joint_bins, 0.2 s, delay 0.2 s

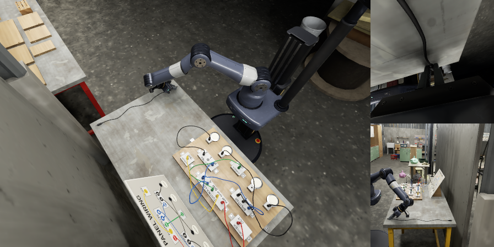R joints 40 73 48 -26 97 -31, 371 -386 16, -71 4 -70, -6 -100 1, 11. Torso joints 530. Base. Camera 841 326 1008, -32 -39 -87, -80 60 3

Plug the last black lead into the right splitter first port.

123 110 142 122 128 137 1 128 128 128 128
